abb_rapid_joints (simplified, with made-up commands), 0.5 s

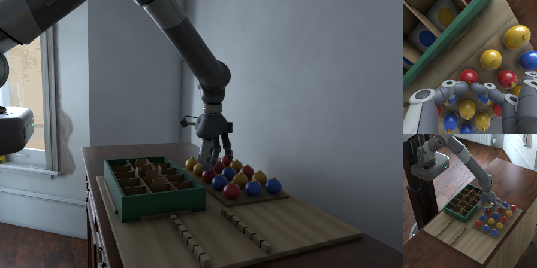R joints 15 43 16 95 -25 48 -52, 657 -19 1016, 5 5 -100, 70 71 7, 4, tips 0 -16 157, 30 119 162, 0 12 159, -30 120 161. Torso joints 904. Base. Camera 261 -821 1277, 40 90 -17, 91 -40 5
MoveAbsJ [15.4,42.9,16.5,95.1,-24.9,48.1,-52.1], v10, fine, tool0;
g_MoveTo 3.8;
Set_thumb [0.0,-15.5,157.4];
Set_index [30.3,119.1,161.9];
Set_middle [0.0,11.6,159.3];
Set_ring [-30.3,120.0,161.3];
Set_torso [903.7];
Set_base [0.0,0.0,0.0];

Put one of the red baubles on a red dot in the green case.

MoveAbsJ [15.7,40.9,16.9,94.8,-25.0,50.7,-53.3], v50, fine, tool0;
g_MoveTo 0.1;
Set_thumb [0.0,-13.7,156.4];
Set_index [30.3,116.3,164.5];
Set_middle [0.0,9.1,158.4];
Set_ring [-30.3,117.0,163.1];
Set_base [0.2,0.0,0.0];
